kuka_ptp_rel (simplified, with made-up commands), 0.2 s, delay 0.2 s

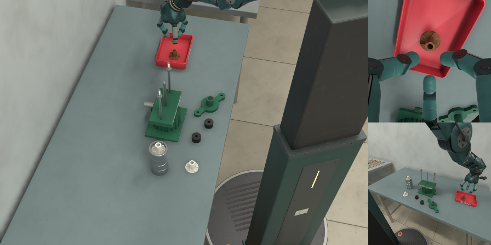R joints -23 42 25 33 -35 129, 563 247 109, 0 0 -100, -61 -79 0, 32, tips 0 -24 152, 21 12 152, -21 12 152. Torso joints 833. Base. Camera -780 574 1363, 59 -16 -79, -26 -96 0

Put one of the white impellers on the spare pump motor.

PTP_REL {A1 -0.41, A2 -7.57, A3 14.83, A4 -3.98, A5 -6.46, A6 5.06}
GRIP(31.6)
